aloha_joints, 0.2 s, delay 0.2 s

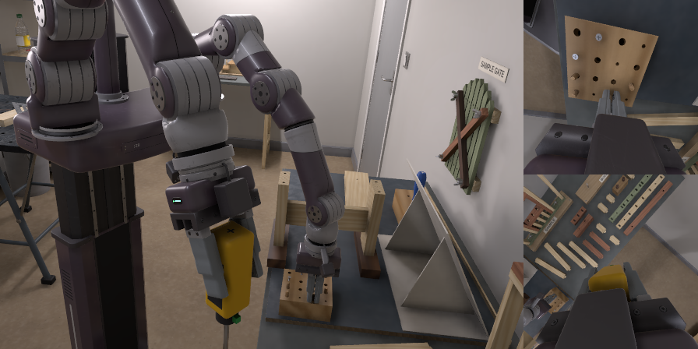R joints 15 38 2 92 6 26 -11, 587 -320 1247, 39 -6 -92, -15 -99 0, 46. L joints -11 67 47 35 1 31 128, 499 98 910, 0 -1 -100, 89 46 0, 6. Torso joints 959. Base. Camera 848 -664 1572, -51 76 -41, 81 58 6
[-0.198, 1.161, 0.826, 0.616, 0.016, 0.535, 2.239, 0.06, 0.263, 0.666, 0.026, 1.599, 0.109, 0.450, -0.201, 0.49, 0.959, 0.000, 0.000, 0.000]

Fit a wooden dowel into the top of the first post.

[-0.180, 0.891, 0.952, 0.787, 0.015, 0.508, 2.220, 0.00, 0.263, 0.661, 0.027, 1.603, 0.109, 0.450, -0.201, 0.39, 0.959, 0.000, 0.000, 0.000]
